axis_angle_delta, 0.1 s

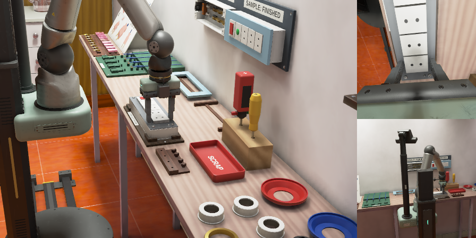R 311 -295 61, 1 0 -100, 100 0 1, 58. Base. Camera -59 -1523 619, 30 86 -40, 95 -32 3

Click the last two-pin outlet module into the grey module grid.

position: 0.0 0.1 0.0; gripper: 6.4
base: 0.0 0.0 0.0
